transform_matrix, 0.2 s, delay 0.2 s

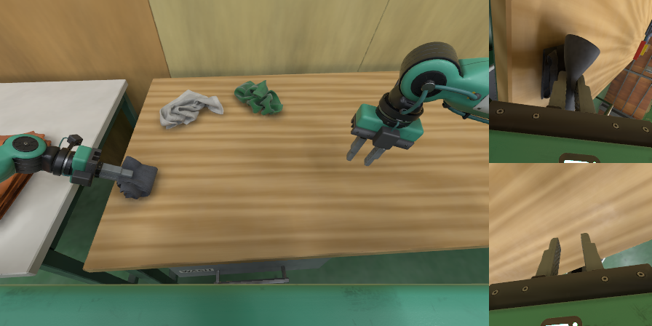R 446 -268 951, 0 8 -100, -32 -95 -8, 30. L 468 327 843, 10 -81 -57, 7 -57 82, 12. Base. Head 0 52. Camera 129 1 1337, 61 0 -79, 0 -100 0
right matrix: 0.948 -0.317 -0.002 0.446 -0.316 -0.945 0.084 -0.268 -0.028 -0.079 -0.996 0.951; gripper: 0.030
left matrix: 0.992 0.073 0.104 0.468 0.128 -0.568 -0.813 0.327 0.000 0.819 -0.573 0.843; gripper: 0.012
base: 0.000 0.000 0.000
head: -0.001 0.907

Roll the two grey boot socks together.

right matrix: 0.948 -0.317 -0.002 0.446 -0.316 -0.945 0.085 -0.268 -0.029 -0.080 -0.996 0.951
left matrix: 0.992 0.074 0.103 0.468 0.126 -0.568 -0.813 0.326 -0.001 0.819 -0.573 0.843; gripper: 0.007
head: -0.003 0.907
